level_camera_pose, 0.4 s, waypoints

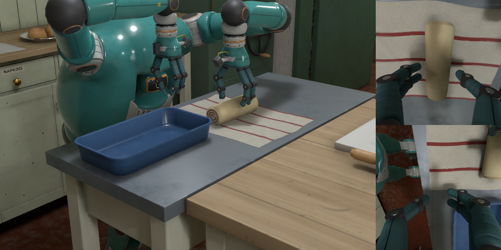R -63 435 1435, 0 100 0, 72 0 -70, 34, tips 0 -26 146, 12 25 147, -12 25 147. L 121 461 1415, 1 100 0, -71 0 70, 67, tips 0 43 146, 12 -41 147, -12 -41 147. Base. Camera 521, -1 36 93, 100 2 0
R484609609500600500572500430034t500500500i500500500m500500500 L530615604501600500429500570067t500500500i500500500m500500500 B500500500

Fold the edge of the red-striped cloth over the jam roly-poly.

R484610609500600500572500430034t500500499 L529609618501600500429500570043t500490500i500510500m500510500
